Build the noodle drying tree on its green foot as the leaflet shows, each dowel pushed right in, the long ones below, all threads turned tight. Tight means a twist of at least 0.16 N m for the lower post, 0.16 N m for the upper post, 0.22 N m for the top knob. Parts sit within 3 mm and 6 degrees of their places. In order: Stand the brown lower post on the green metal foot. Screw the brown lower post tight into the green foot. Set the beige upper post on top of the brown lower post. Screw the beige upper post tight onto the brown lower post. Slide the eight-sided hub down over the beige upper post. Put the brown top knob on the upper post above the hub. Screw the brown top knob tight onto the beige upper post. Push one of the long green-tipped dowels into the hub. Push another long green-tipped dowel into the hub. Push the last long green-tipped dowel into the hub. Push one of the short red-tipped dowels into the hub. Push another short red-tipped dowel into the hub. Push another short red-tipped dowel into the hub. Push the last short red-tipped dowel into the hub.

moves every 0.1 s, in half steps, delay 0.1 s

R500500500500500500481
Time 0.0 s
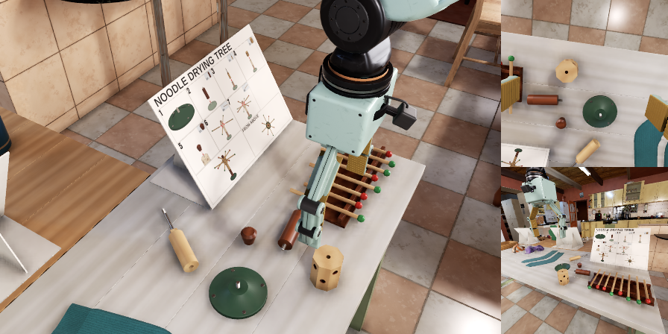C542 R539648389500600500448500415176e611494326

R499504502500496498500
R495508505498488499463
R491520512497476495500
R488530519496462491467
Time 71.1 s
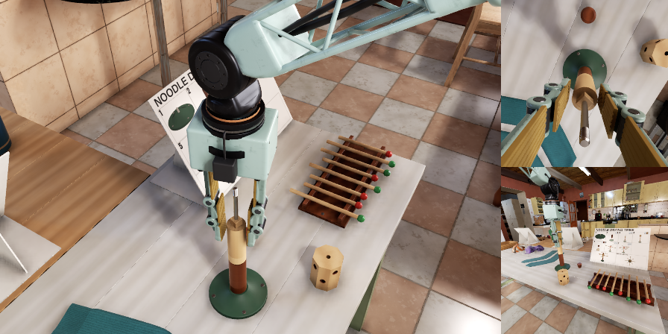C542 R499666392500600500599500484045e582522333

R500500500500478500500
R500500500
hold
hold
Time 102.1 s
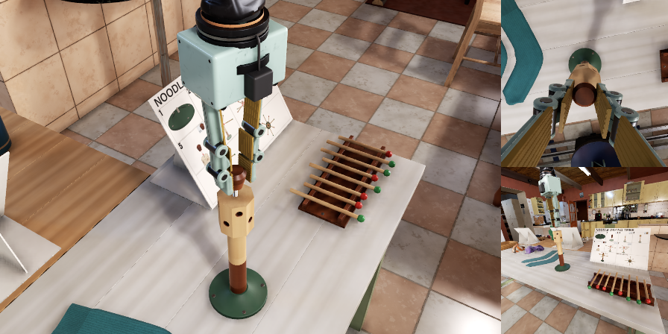C542 R499632392500600500577501564033e591510327

R500506500
R500508500
R500510500
R500512500
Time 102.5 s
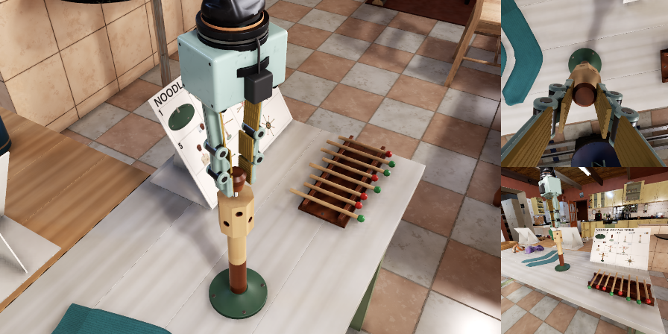C542 R499633392500600500577500564033e590510328

R498512500
R500512500
R500512500
R500512500
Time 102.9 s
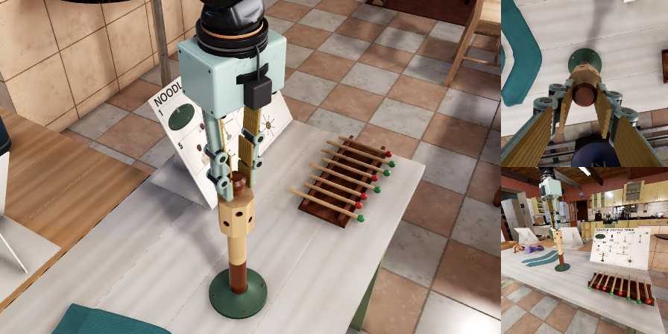C542 R499636392500600500577500564033e590511328

R500508500
hold
hold
R498506500500534500500
R499506502500568500500
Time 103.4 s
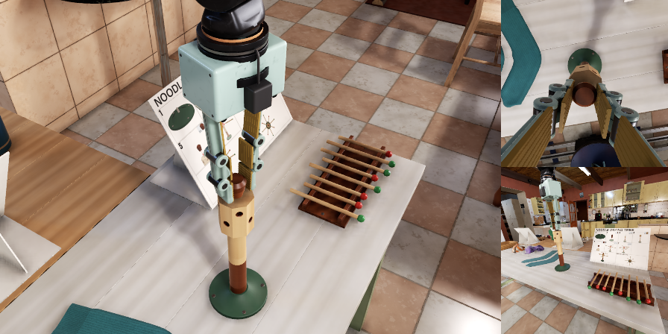C542 R499637392500600500577500564033e589511328

R499506502500584500500
R500506502500584500500
R500506500500584500500
R500506500500584500500
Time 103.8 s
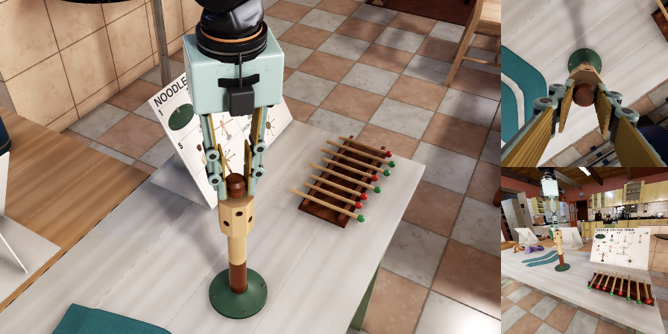C542 R499637392500600500599500515033e589511328

R500506502500586500500
R500506502500584500500
R500506502500584500500
R500506502500584500500
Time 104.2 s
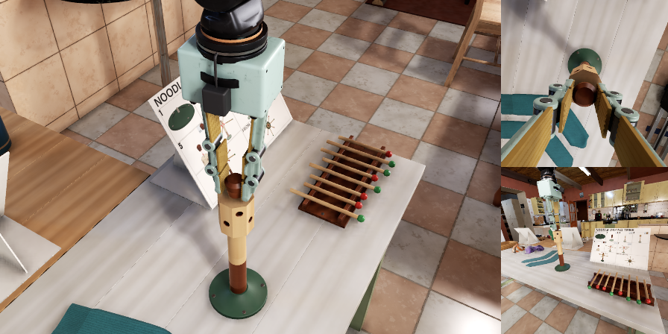C542 R499637392500600500586500448033e589511328

R500506502498584500500
R500506502498584500500
R502506500500584500500
R502506500500584498500
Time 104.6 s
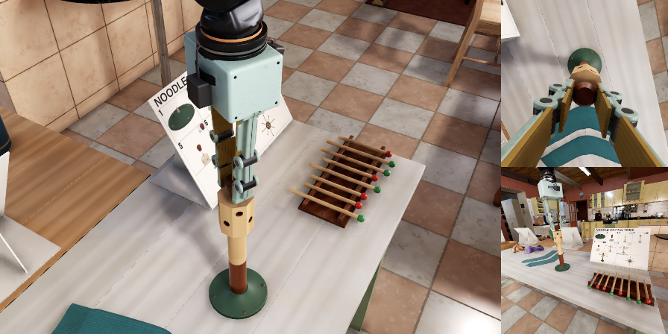C542 R499637393499600500547500412033e589511328

R502506500500584498500
R502506501498586499500
R502506500498586500500
R502506500498584500500
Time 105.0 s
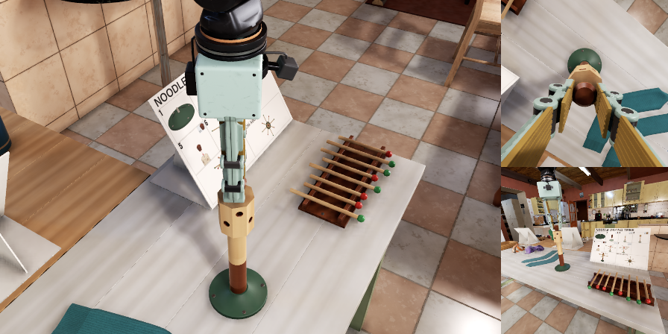C542 R499637393500600500488500401033e589511328

R502506500498584499500
R502506500498584499500
R502506500498584500500
R501506498500584500500
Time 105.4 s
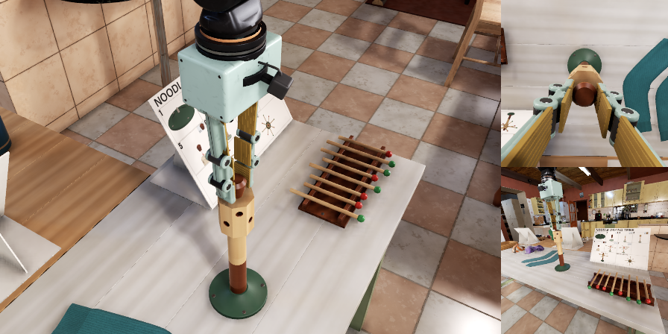C542 R499637393500600500432500426033e589512328

R501506498500584500500
R502506500498584500500
R502506500498584500500
R500506498498584500500
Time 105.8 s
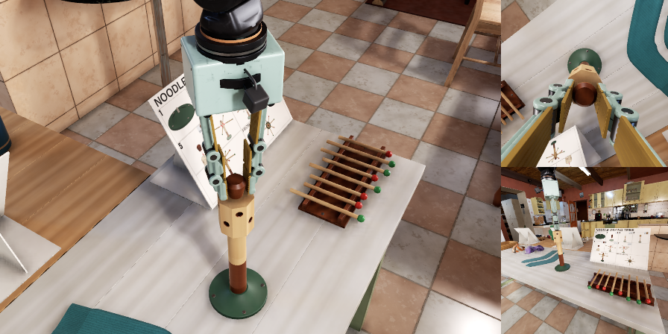C542 R499637393500600500402500479033e589511328

R500506498500584500500
R500506498500584500500
R500506498500584500500
R500506500500584500500
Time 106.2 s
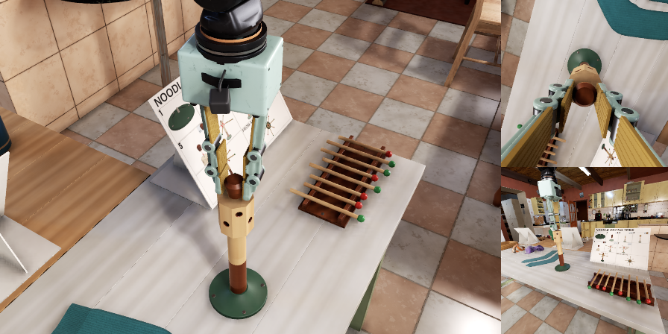C542 R499637393500600500408500539033e589512328

R500506500500586500500
R500506500500586500500
R500506498500584500500
R500506498500584500500
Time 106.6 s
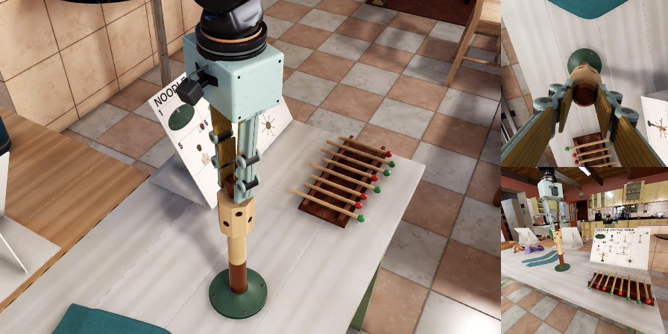C542 R499637393500600500447500585033e589512328

R500506500500584500500
R500506500500584500500
R498506500500584500500
R498506500500572500512
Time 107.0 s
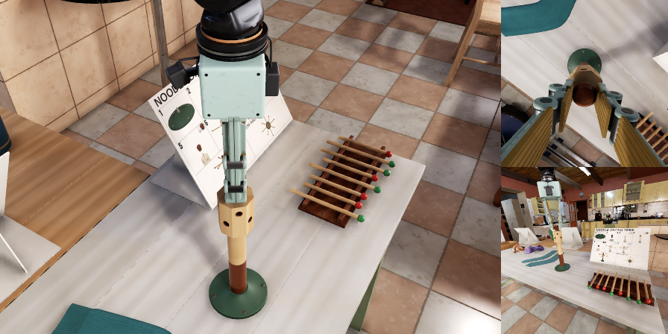C542 R499637393500600500505500600033e589511328

R500506500500540500500
hold
R498504500500502500500
hold
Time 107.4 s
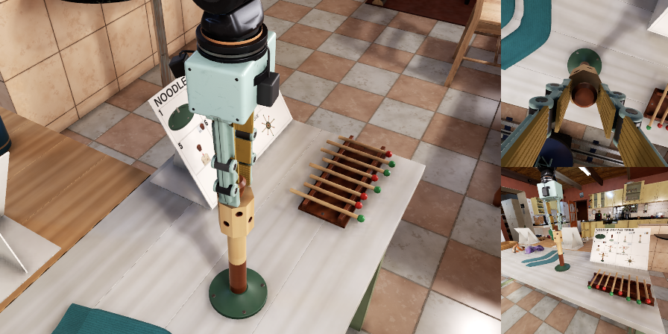C542 R499638393500600500538500593045e589512328

hold
R500500500500488500500
R500500500500456500500
R500500500500428500500
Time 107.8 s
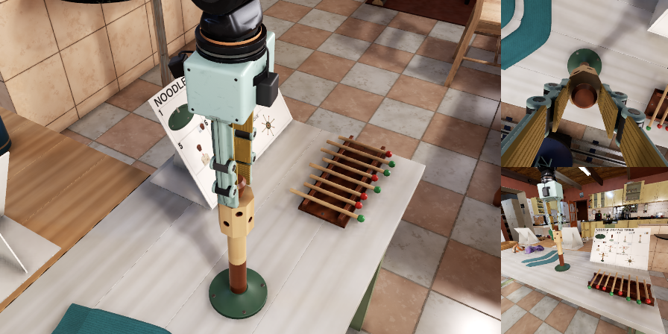C542 R499638393500600500535500594045e589512328

R500500500500418500500
R500500500500418500500
R500500500500418500500
R500500500500418500500
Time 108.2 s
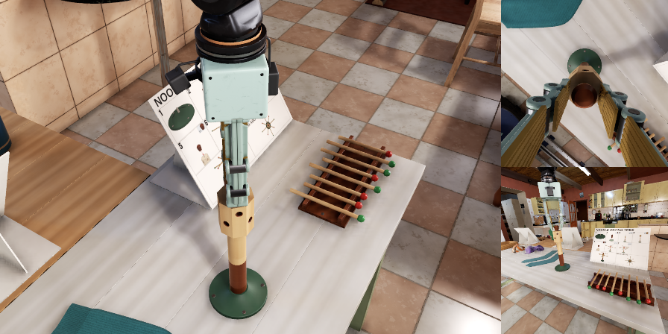C542 R499638393500600500480500598045e589512328

R500500500500418500500
R500500500500418500500
R500500500500418500500
R500500500500418500500
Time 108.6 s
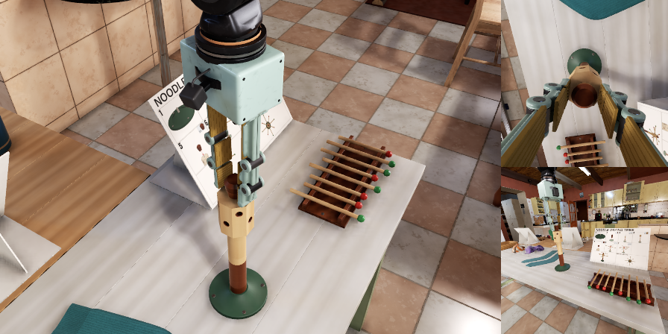C542 R499638393500600500428500569045e589512328

R500500500500418500500
R500500500500418500500
R500500500500418500500
R500500500500418500500
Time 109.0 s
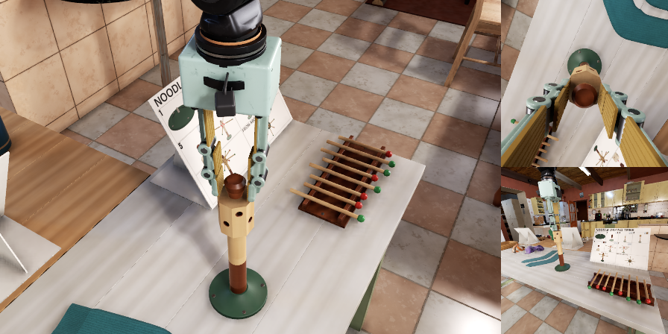C542 R499638393500600500401500515045e589512328

R500500500500418500500
R500500500500418500500
R500500500500418500500
R500500500500418500500
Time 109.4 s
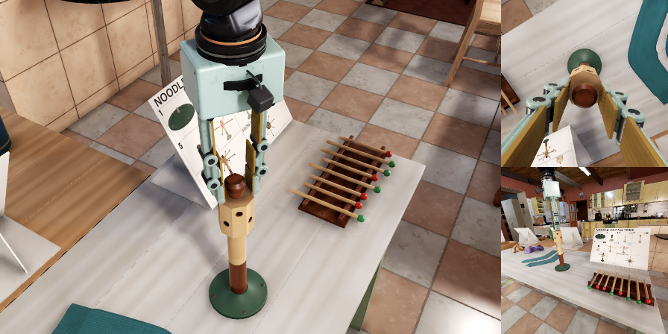C542 R499638393500600500410500455045e589512328

R500500500500418500500
R500500500500420500500
R500500500500418500500
R500500500500418500500
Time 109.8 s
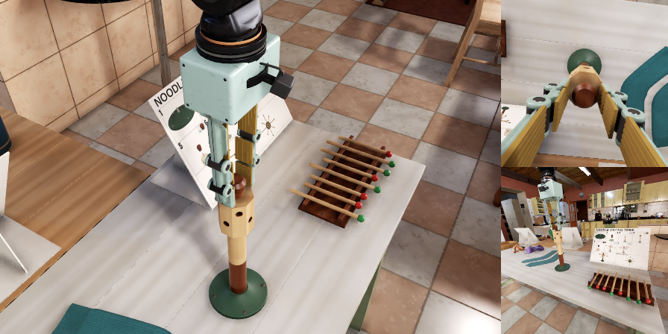C542 R499638393500600500452500412045e589512328

R500500500500418500500
R500500500500418500500
R500500500500418500500
R500500500500418500500
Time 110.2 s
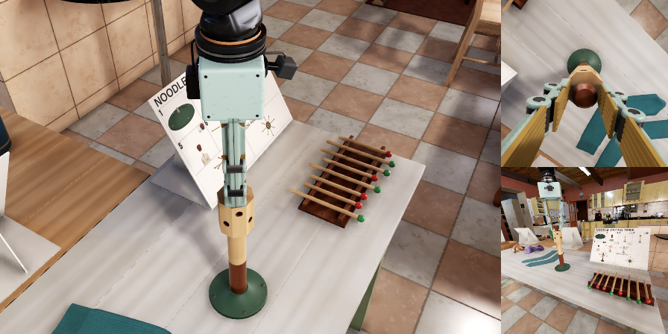C542 R499638393500600500518500402045e589512329

R500500500500418500500
R502500500500420500500
R502500500500420500500
R500500500500418502500
